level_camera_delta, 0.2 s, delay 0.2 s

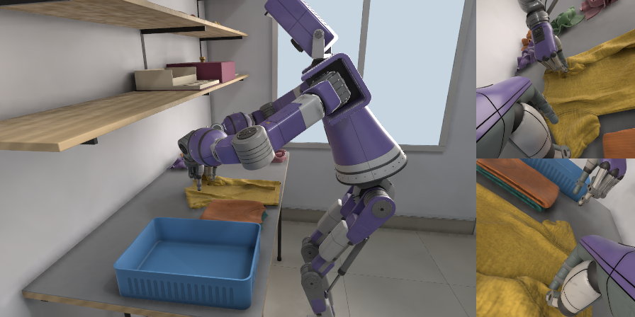R -135 532 1306, 0 100 0, -32 0 -95, 0, tips 16 40 122, 17 54 124, 7 45 62, -10 43 56. L -166 466 1090, 0 100 0, 15 0 -99, 21, tips 15 -21 124, 15 -72 126, 7 -43 74, -10 -40 66. Base. Camera 569, -1 32 95, 100 3 0

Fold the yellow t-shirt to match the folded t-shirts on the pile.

R501511502500500500500t501511496i502489496m500500501r500500500 L500500500500500500499t500500500i500500500m500500499r500500500 B500500500
